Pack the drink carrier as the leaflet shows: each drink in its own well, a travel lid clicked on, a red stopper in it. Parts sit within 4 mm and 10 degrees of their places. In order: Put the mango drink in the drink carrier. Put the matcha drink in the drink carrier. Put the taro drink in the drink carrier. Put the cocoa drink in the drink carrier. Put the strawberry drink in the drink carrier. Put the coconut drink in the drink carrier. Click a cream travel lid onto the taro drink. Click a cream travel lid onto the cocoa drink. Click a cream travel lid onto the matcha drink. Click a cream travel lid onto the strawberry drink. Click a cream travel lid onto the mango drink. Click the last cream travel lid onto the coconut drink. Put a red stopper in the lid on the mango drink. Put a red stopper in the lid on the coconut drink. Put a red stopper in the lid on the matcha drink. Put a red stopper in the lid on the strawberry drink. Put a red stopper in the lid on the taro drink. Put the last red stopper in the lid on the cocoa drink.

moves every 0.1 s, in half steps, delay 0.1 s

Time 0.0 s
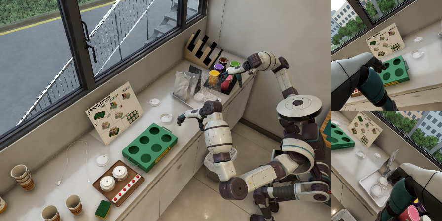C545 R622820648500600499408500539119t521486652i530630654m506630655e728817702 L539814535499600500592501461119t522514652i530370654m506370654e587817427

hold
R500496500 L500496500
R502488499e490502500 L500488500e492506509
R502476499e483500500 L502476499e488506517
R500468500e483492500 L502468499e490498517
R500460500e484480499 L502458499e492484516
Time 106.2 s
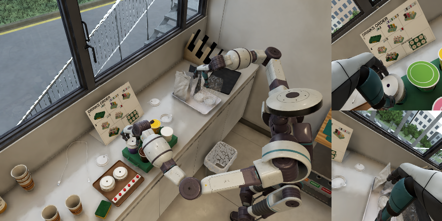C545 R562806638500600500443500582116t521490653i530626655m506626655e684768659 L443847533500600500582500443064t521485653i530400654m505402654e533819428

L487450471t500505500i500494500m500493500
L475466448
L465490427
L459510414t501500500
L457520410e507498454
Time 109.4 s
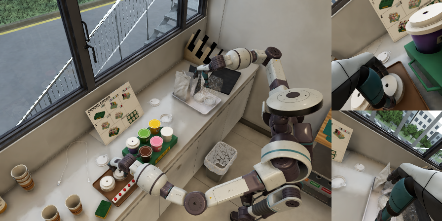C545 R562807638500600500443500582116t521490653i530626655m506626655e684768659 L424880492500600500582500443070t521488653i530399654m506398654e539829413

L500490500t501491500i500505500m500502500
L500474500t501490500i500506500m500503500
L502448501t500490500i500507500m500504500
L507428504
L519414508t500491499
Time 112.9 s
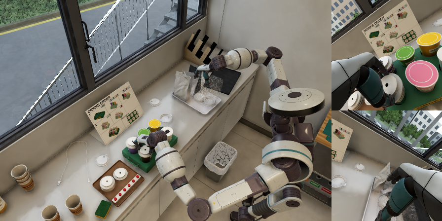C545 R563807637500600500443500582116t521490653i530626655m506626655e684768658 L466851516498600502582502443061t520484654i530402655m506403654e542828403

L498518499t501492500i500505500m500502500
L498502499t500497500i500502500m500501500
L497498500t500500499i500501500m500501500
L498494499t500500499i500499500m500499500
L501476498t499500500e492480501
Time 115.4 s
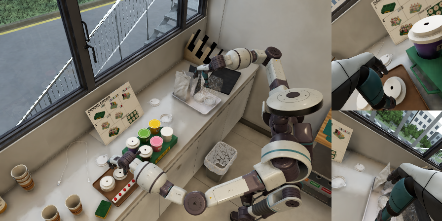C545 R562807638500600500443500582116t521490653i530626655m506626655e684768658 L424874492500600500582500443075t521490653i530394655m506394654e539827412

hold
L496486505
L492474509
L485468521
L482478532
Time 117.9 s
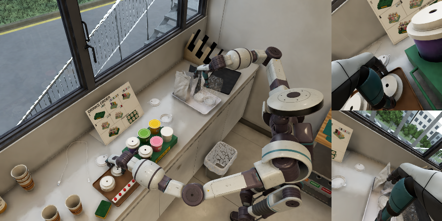C545 R563807638500600500443500582116t521490653i530626655m506626655e684768658 L419883500499600501582501443075t521490653i530395655m506394654e537827424

L501506498t500494500i500505500m500505500
L501502498
Lt500495500m500505500
Lt500496500i500505500m500505500
L500500500t500501500i501500500m500500501
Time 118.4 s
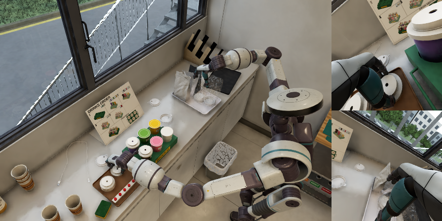C545 R562807638500600500443500582116t521490653i530626655m506626655e684768659 L419883500499600500582501443065t521484653i530399655m506399654e537827424

L500498500t500497500i500502500m501500500
L500486500t501493500i500504500m500501500
L500468500t501490500i500506500
L499440502m500503500
L500420503t500491499i500507499m500505499
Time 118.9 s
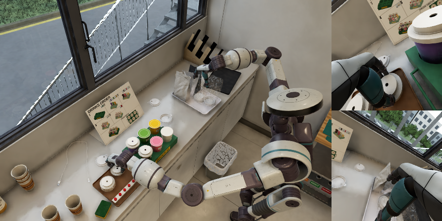C545 R562807638500600500443500582116t521490653i530626655m506626655e684768659 L419878500500600500582500443062t521482653i530400655m506400655e536825423

L506402508i500508499e486460486
L511398515t500491499m500505499e486456486
L516398524
L524408533
L537424549
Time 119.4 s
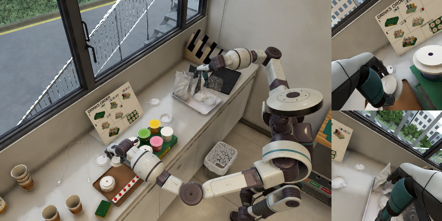C545 R562807638500600500443500582116t521490653i530626655m506626655e684768659 L422853504500600500582500443059t521481653i530402654m506403654e533815420

L549442564
L558464577t501490499i499507500
L562476585
L565486588e498502527
L565492588t501493500i500505500e499502530
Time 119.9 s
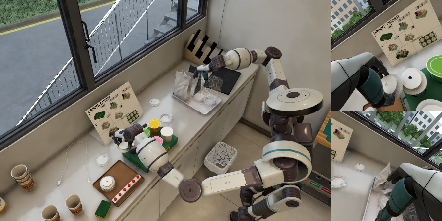C545 R562807638500600500443500582116t521490653i530626655m506626655e684768658 L436841523500600500582500443057t521480653i530403655m506403654e532815425

L565496585t501495500i500504500m500502500e498506534
L563502583t501497500i500503499m500501500
L549500566i500502499
L536498548501502498500t500498500
L518502522i500501500
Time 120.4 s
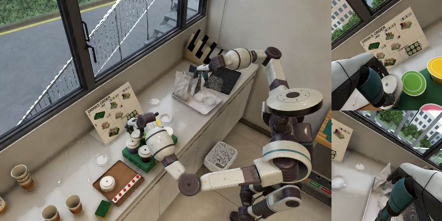C545 R562807638500600500443500582116t521490653i530626655m506626655e684768658 L452840543500600500582500443057t522480653i530403654m506404654e532817433

Lt500499500m500500501
hold
Lt500498500i500502500
L503502503m500501499
L513508516
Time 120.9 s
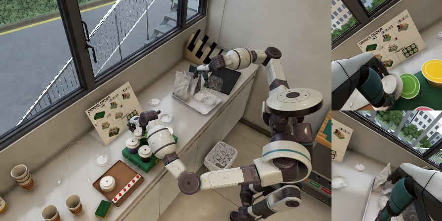C545 R562807638500600500443500582116t521490653i530626655m506626655e684768658 L453840545500600500582500442058t521481653i530402655m506403655e532817434

L526514532i500501500m500500499
L534524544t500496500i500502500
L534532544t500494499i500504500m500501500
L524536530t500492499i500505500m500502500
L510532513t500493499
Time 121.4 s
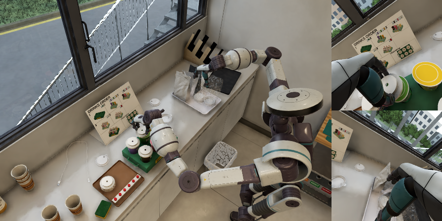C545 R562807638500600500443500582116t521490653i530626655m506626655e684768659 L461846554500600500581500442058t521481653i530402655m506403654e533822439

L502526501t500495500e503506500
L500520500t500496500i500504500e503502497
L498520499
L500526500t501491499i499505499
L498530499t501488499i499506499m500503500
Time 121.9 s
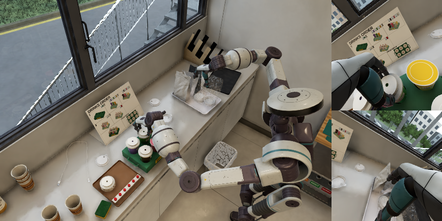C545 R563807637500600500443500582116t521490653i530626655m506626655e684768658 L461851555500600501581500442061t521483654i531402655m505403654e534823439

L498538499
L497538497i499507500m501504500
L497538497
hold
hold
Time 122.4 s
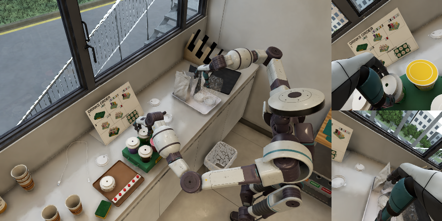C545 R563807637500600500443500582116t521490653i530626655m506626655e684768658 L462851555499600501581501442061t520483653i530402655m505403654e534824439

L497518497t501491500i500506500m501503500
L497502497t500497500i500502500m500501500
L496498499t500501500i499500500m499500500
L498496499i500499500m500499500
L500478497t500501500
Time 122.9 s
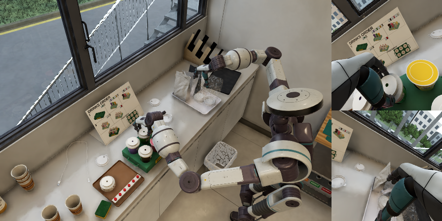C545 R562807638500600500443500582116t521490653i530626655m506626655e684768659 L461851555500600500582500442063t520485653i530401655m505402654e534823439

L498458496i500499500m500498500
L490444487500498500500t500503500i500497500m500496500
L482452472t500505500i500494500m500493500
L465470448500498500500e491476470
L452488429500496500500t501502500m501497500e494484456
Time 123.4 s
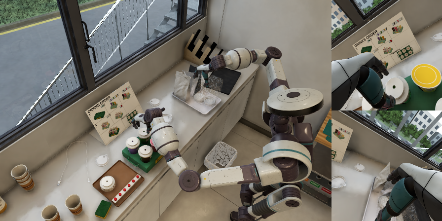C545 R563807638500600500443500582116t521490653i530626655m506626655e684768658 L458840550500600500582500443072t520489653i530396655m505396654e532817436

L445502416500494500500e498494452
L443510412e501498454
L440508412500496500500i499500500e503496456
L442506413500494500500e502494460
L442506413500494500500e501494462
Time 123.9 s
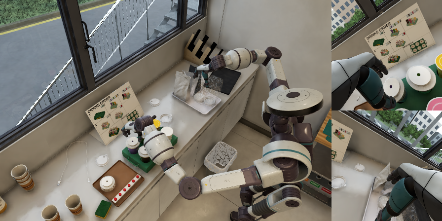C545 R562807638500600500443500582116t521490653i530626655m506626655e684768658 L443840528500600500584500446075t521490653i530394655m506395654e532816424

L442502416500494500500e502490466
L450504425500494500500
L459510437500494500500
L459530437499494502500
L452544429499494502500
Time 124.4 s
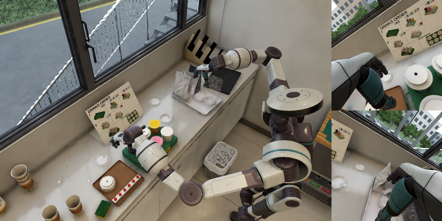C545 R562807637500600500443500582116t521490653i530626655m506626655e684768658 L430842508501600501587500451075t521490653i529394655m506395654e533815417

L450554422
L450554422500496500500
L449556424500496500500
L451558428499496502500e502504494
L452560429499496502500e501502496
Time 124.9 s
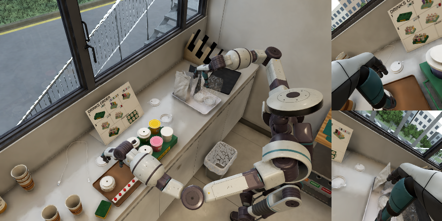C545 R562807637500600500443500582116t521490653i530626655m506626655e684768658 L416856488501600500589499454075t521490653i529394655m506395654e534817414

L455556432499494502500e500502503
L463546444
L475532461
L488518480502498501500
L495506493
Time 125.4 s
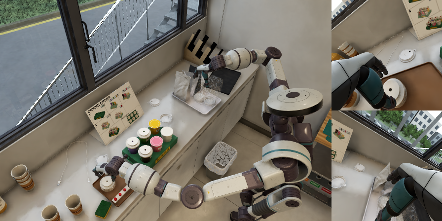C545 R562807638500600500443500582116t521490653i530626655m506626655e684768659 L407868473501600500590499457075t521490653i529394655m506395654e534817416

hold
hold
L500516500
L500532497
L501540498
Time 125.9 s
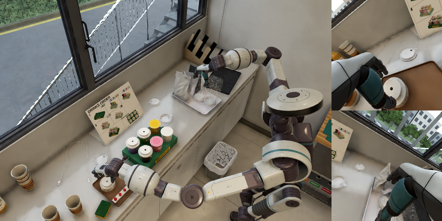C545 R562807638500600500443500582116t521490653i530626655m506626655e684768659 L406871473500600500591500458075t521490653i529394655m506395654e534818417

L500534500
L499526502
L499520502
hold
hold
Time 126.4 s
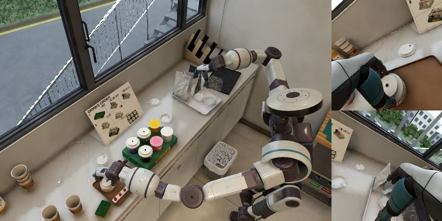C545 R562807638500600500443500582116t521490653i530626655m506626655e684768659 L406877473500600501591500458075t521490653i529394655m506395654e535821418

L501504498
hold
Lt500499500i500501500m500502500
L500502500t500495500i500504500m500505500
L500500500
Li500504500m500505500
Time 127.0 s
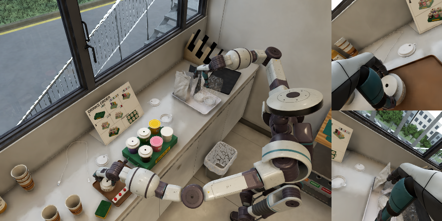C545 R562807638500600500443500582116t521490653i530626655m506626655e684768659 L406877473500600500591500458071t521488653i529397655m506397654e535821418

Lt500501500i500505500m500499500
hold
L500500500t500499500i501500500m500501500
L500488500t500495500i500501500m500502500
L500472500t500491500i500503500m500503500
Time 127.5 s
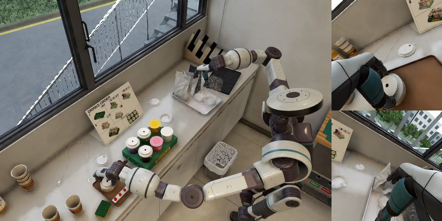C545 R562807638500600500443500582116t521490653i530626655m506626655e684768659 L406877473500600500591500458069t521488653i530400655m506397655e535820418

L505448504t500490499i500505499m500504499
L514434511
L532432524t501491499i500506499m500506499e504486464
L550440536
L564446548
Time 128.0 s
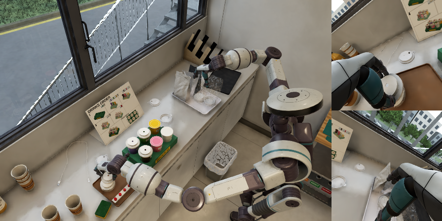C545 R562807638500600500443500582116t521490653i530626655m506626655e684768658 L413861478500600500591500458065t521485653i530401654m506398654e535818410

L570450553
L572450557
L574452558
L577456558
L578460559
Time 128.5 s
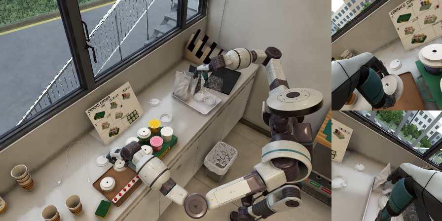C545 R562807638500600500443500582116t521490653i530626655m506626655e684768658 L432848492499600500591501458063t522484653i530402654m506399654e538819403

L580466561e500498497
L581472562e499498502
L580478563e498502509
L581484565
L584488564
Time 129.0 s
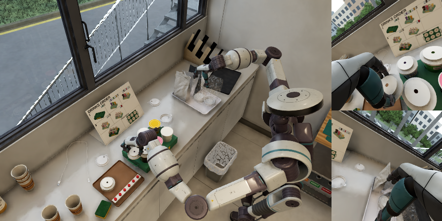C545 R562807638500600500443500582116t521490653i530626655m506626655e684768658 L454841508499600501591501458062t522483653i530403654m506400654e538821404

L583490563498500499500
L581496562
L578498559
L563500549e495506522
L544500534
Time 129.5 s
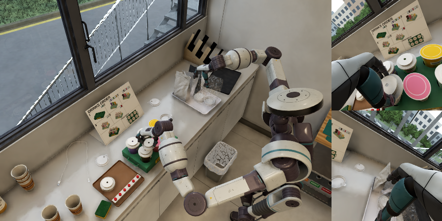C545 R562807638500600500443500582116t521490653i530626655m506626655e684768658 L474840524499600500591501458061t522483653i530403654m506400654e538824410

L523500516
hold
hold
hold
L508508519
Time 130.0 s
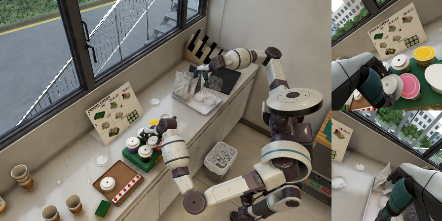C545 R562807638500600500443500582116t521490653i530626655m506626655e684768658 L477840526500600500591500458061t522483653i530403654m506400654e537824411

L518516538
L526526550
L526532550
L518536535
L507534516
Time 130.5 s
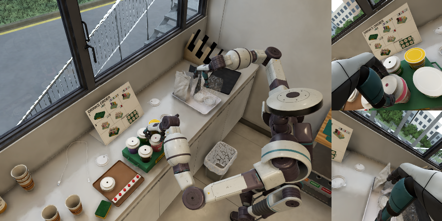C545 R562807638500600500443500582116t521490653i530626655m506626655e684768659 L483846537500600500591500458061t522483653i530403654m506400654e538828419

L503526503t500491500i500507500m500506500
L501520498
L500518500
L500522500t501491499i500508499
L500526500e504504495
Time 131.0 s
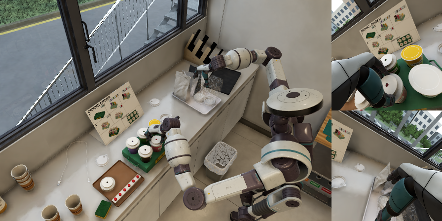C545 R563807637500600500443500582116t521490653i530626655m506626655e684768658 L483851537499600501591501458060t521483653i530403655m506404654e539831419

L500534500
L500534500
L500534500
hold
hold
L500516500t501491500i500506500
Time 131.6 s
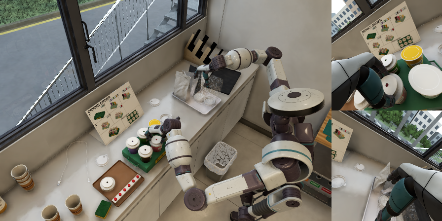C545 R563807637500600500443500582116t521490653i530626655m506626655e684768658 L483851537498600502591503458061t521485653i530403654m506404654e539831418

L500500500t500497500i500502500m500501500
L499498502t500501500i500501500m500501500
L499494502i500499500m500499500
L501478498
L498458496t501500500i500498500m500498500
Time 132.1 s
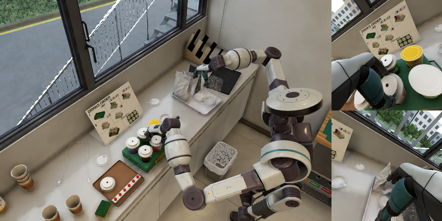C545 R562807638500600500443500582116t521490653i530626655m506626655e684768659 L483851537500600500591500458064t521487653i530401654m506403654e538830419

L488446490t500502500i500497500m500496500
L475450480t500505500i500494500m500492500
L454466462t500503500
L437484448e496476468
L426502436
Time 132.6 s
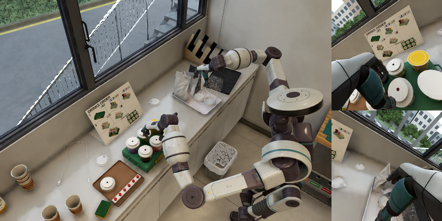C545 R562807638500600500443500582116t521490653i530626655m506626655e684768659 L476839531500600500591500458074t521490653i530396654m506396654e536823416

L421506432i500499500
L421506432
L421506432
L420506434
L420510434e499484479
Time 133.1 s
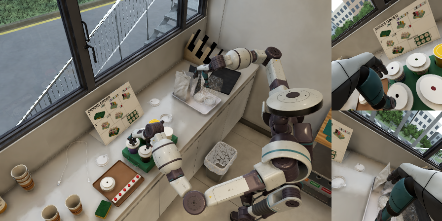C545 R562807638500600500443500582116t521490653i530626655m506626655e684768658 L455840514500600500591500458075t521490653i530395654m506395654e537820408

L421520432
L424532435
L427542437
L430548440
L432552441
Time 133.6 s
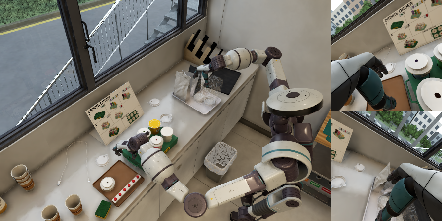C545 R562807638500600500443500582116t521490653i530626655m506626655e684768659 L434847496501600500591499458075t521490653i530395654m506395654e537819406

L431556443
L432558444
L434560445e496498517
L437560445
L440556447
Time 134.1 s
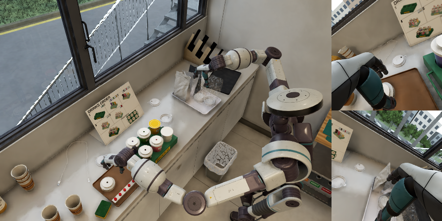C545 R562807638500600500443500582116t521490653i530626655m506626655e684768658 L416862481501600500591499458075t521490653i530395654m506395654e536819411

L451548459
L465534474
L482516488
hold
hold
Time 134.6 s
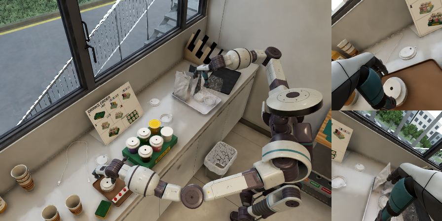C545 R562807638500600500443500582116t521490653i530626655m506626655e684768658 L406871473501600500591500458075t521490653i530395654m506395654e534818417

hold
L502518501
L500534500
L500542500
L499534502
